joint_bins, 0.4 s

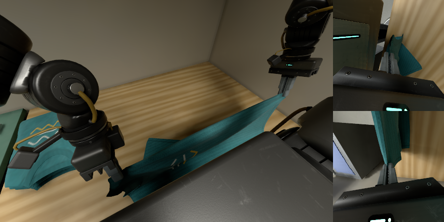R joints -5 139 -19 115 -73 43 14, 235 -580 1034, -39 -1 -92, 92 2 -39, 3. L joints 122 11 -86 135 -52 45 -36, 221 48 1032, -40 -1 -92, 92 3 -40, 3. Torso joints 642. Base. Head -25 51. Camera 120 -32 1332, 57 -27 -77, -42 -91 0

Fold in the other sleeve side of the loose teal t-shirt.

104 120 142 121 135 122 140 0 118 127 109 121 122 116 105 0 129 128 128 128 128 128
